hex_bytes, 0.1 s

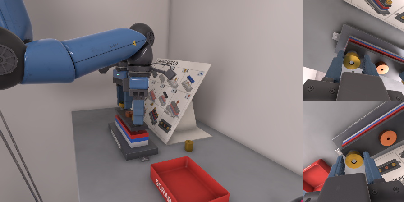R -32 190 528, -1 100 0, -2 0 100, 43. L -95 189 671, -1 100 0, 58 0 -81, 43. Base. Camera 1159, 1 26 97, 100 -3 0

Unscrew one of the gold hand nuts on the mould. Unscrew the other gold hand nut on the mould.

8008008007FB800A918AF800800800802803A908B0800800800
